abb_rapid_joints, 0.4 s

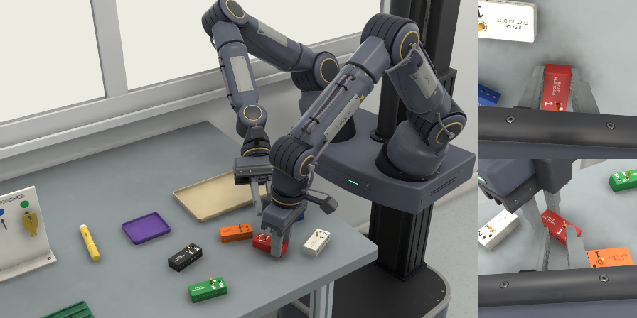R joints 1 52 34 100 36 -5 89, 545 121 71, 45 72 -53, 86 -50 4, 18. L joints -19 46 -27 79 6 57 104, 564 188 22, 3 -10 -99, 95 31 0, 29. Torso joints 410. Camera 1216 872 784, -54 -67 -50, -77 64 -3
T_ROB_R: MoveAbsJ [1.3,52.1,33.7,100.4,35.8,-4.8,88.8], vmax, fine, tool0;
T_ROB_R: g_MoveTo 18.2;
T_ROB_L: MoveAbsJ [-18.8,45.8,-27.3,79.0,5.9,56.6,103.9], vmax, fine, tool0;
T_ROB_L: g_MoveTo 28.9;
Set_torso [410.2];

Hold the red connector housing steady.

T_ROB_R: MoveAbsJ [2.0,59.2,36.9,96.2,35.4,-10.6,89.5], vmax, fine, tool0;
T_ROB_L: MoveAbsJ [-20.2,45.9,-29.0,80.6,7.3,54.9,110.0], vmax, fine, tool0;
T_ROB_L: g_MoveTo 0.0;
